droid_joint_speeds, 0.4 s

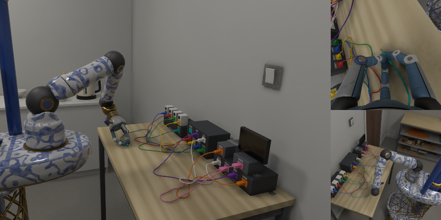R joints -17 62 42 105 105 -85 171, 421 168 14, 26 -67 -70, -26 65 -72, 3, tips 0 -6 142, 11 3 144, -10 3 144. Torso joints 513. Base. Camera 99 -1050 547, 38 88 -27, 92 -39 4

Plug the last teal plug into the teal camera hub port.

[0.01, -0.03, 0.01, 0.01, 0.02, -0.01, -0.01, 1.00, 0.000, -0.002, 0.000, -0.003, -0.001, 0.001, 0.000, 0.000, 0.000, 0.000, 0.000, 0.000, 0.000]
